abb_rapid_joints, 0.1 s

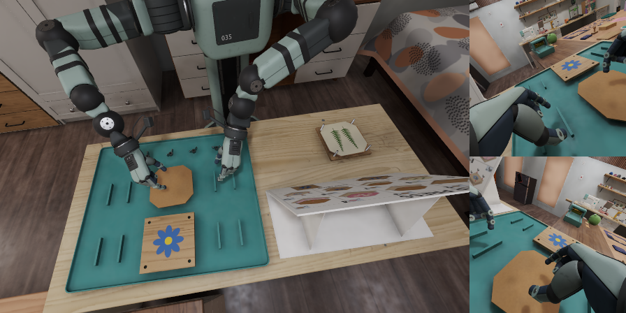R joints 108 84 60 111 33 2 -51, 488 -327 63, 4 45 -89, 100 -9 0, 30, tips 12 10 104, 13 69 105, 5 37 62, -9 34 55. L joints 102 -3 66 89 40 24 4, 504 -164 62, -5 -45 -89, -100 8 1, 30, tips 13 -10 104, 13 -69 105, 5 -36 62, -9 -34 55. Torso joints 658. Base. Camera 806 -166 619, -51 9 -85, 24 97 -4
T_ROB_R: MoveAbsJ [107.8,83.7,60.3,110.8,33.3,2.2,-51.0], vmax, fine, tool0;
T_ROB_R: g_MoveTo 30.1;
T_ROB_R: Set_thumb [12.5,10.3,104.0];
T_ROB_R: Set_index [13.0,69.1,105.0];
T_ROB_R: Set_middle [5.3,36.8,61.9];
T_ROB_R: Set_ring [-8.8,33.7,55.2];
T_ROB_L: MoveAbsJ [102.4,-2.8,66.2,89.0,40.3,23.9,3.7], vmax, fine, tool0;
T_ROB_L: g_MoveTo 29.6;
T_ROB_L: Set_thumb [12.6,-10.3,104.3];
T_ROB_L: Set_index [12.6,-68.7,105.5];
T_ROB_L: Set_middle [5.3,-36.2,62.0];
T_ROB_L: Set_ring [-8.7,-33.9,55.1];
Set_torso [658.1];
Set_base [0.0,0.0,0.0];

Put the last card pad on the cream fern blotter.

T_ROB_R: MoveAbsJ [108.1,86.1,60.0,102.7,33.5,-6.2,-57.1], vmax, fine, tool0;
T_ROB_R: g_MoveTo 30.2;
T_ROB_R: Set_thumb [12.4,10.0,104.0];
T_ROB_R: Set_index [12.6,69.0,105.0];
T_ROB_R: Set_middle [5.3,36.8,61.8];
T_ROB_R: Set_ring [-8.8,33.7,55.3];
T_ROB_L: MoveAbsJ [100.4,-11.0,66.7,78.7,40.1,21.9,2.9], vmax, fine, tool0;
T_ROB_L: g_MoveTo 29.5;
T_ROB_L: Set_thumb [12.5,-10.3,104.3];
T_ROB_L: Set_index [13.3,-68.1,105.6];
T_ROB_L: Set_middle [5.3,-36.2,62.1];
T_ROB_L: Set_ring [-8.7,-33.9,54.7];
